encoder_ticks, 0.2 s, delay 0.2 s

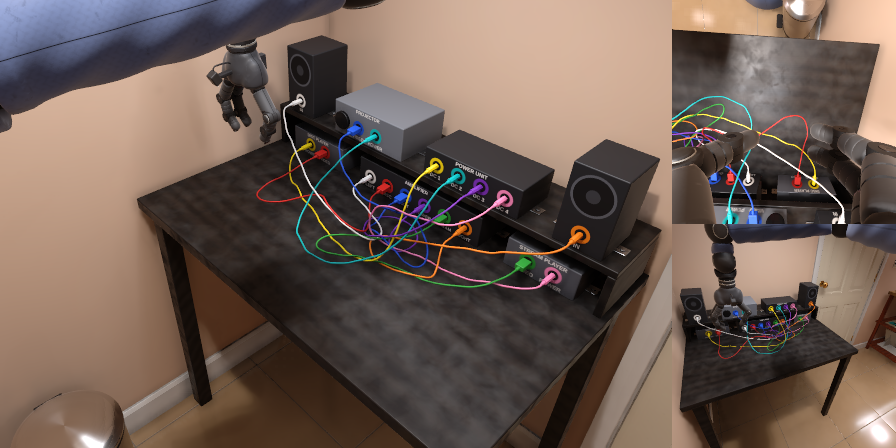R joints 115 70 -121 102 -80 3 83, 684 -609 218, 3 -4 -100, 80 59 0, 62, tips 0 -43 170, 15 42 171, -15 42 171. Torso joints 745. Base. Camera -411 -650 775, 80 -10 -60, -12 -99 1
3354,2846,669,3204,1136,2084,2996,62,0,-43,170,15,42,171,-15,42,171,745,0,0,2048

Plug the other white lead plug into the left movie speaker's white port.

done
